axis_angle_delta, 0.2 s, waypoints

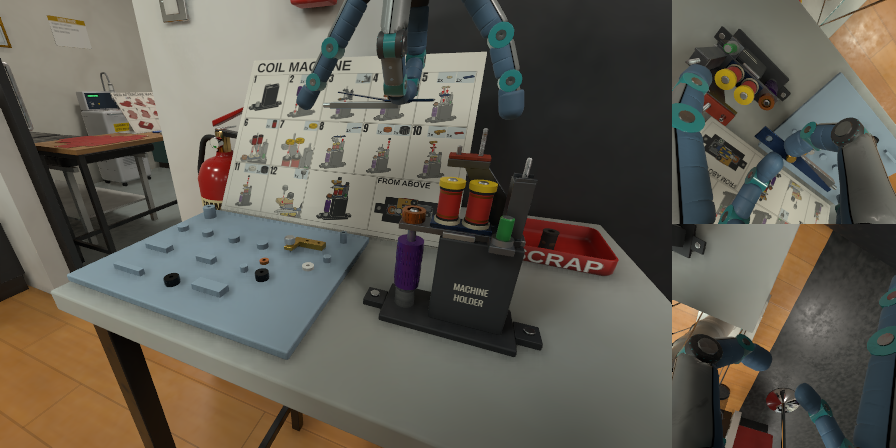R 404 -240 244, 0 -1 -100, -34 -94 1, 30, tips 0 -21 111, 94 0 111, 0 22 111, -93 0 111. L 418 82 205, -1 0 -100, -100 1 1, 7, tips 0 10 111, 75 0 122, 0 -11 111, -84 0 118. Base. Head 22 24. Camera 162 35 216, 85 34 -41, 37 -93 0

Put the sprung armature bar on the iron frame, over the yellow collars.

right position: 0.0 0.0 0.0; gripper: 3.0; thumb: 0.0 0.0 0.0; index: 0.3 0.0 -0.3; middle: 0.0 0.0 0.0; ring: -0.3 0.0 -0.3
left position: 0.8 -4.8 -0.5; rotation: -0.30 -0.24 -0.92 0.5; gripper: 0.0; thumb: 0.0 -0.5 -0.4; index: 0.0 0.0 0.0; middle: 0.0 0.9 -0.6; ring: -0.1 0.0 0.0
base: 0.0 0.0 0.0
